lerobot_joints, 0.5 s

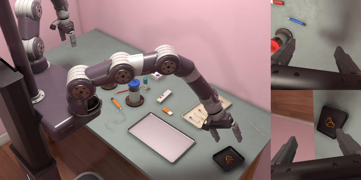R joints 38 73 -1 73 -62 22 7, 476 -610 157, 10 -50 -86, -17 84 -51, 94. L joints 35 28 17 101 0 35 -35, 384 413 291, 0 0 -100, 0 100 0, 94. Torso joints 864. Base. Camera -373 -931 1132, 53 56 -64, 70 -71 -4
{"right_j1.pos": 38.3, "right_j2.pos": 72.8, "right_j3.pos": -1.0, "right_j4.pos": 72.9, "right_j5.pos": -62.3, "right_j6.pos": 21.8, "right_j7.pos": 6.5, "right_grip.pos": 100, "left_j1.pos": 34.8, "left_j2.pos": 27.7, "left_j3.pos": 16.5, "left_j4.pos": 100.9, "left_j5.pos": -0.1, "left_j6.pos": 34.8, "left_j7.pos": -34.7, "left_grip.pos": 100, "t1.pos": 864.0, "forward.pos": 0.0, "left.pos": 0.0, "turn_left.pos": 0.0}

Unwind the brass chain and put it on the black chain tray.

{"right_j1.pos": 38.2, "right_j2.pos": 71.9, "right_j3.pos": -1.2, "right_j4.pos": 73.9, "right_j5.pos": -60.8, "right_j6.pos": 22.1, "right_j7.pos": 5.2, "right_grip.pos": 100, "left_j1.pos": 34.8, "left_j2.pos": 27.7, "left_j3.pos": 16.5, "left_j4.pos": 100.9, "left_j5.pos": 0.0, "left_j6.pos": 34.8, "left_j7.pos": -34.8, "left_grip.pos": 100, "t1.pos": 864.0, "forward.pos": 0.1, "left.pos": 0.0, "turn_left.pos": 0.0}
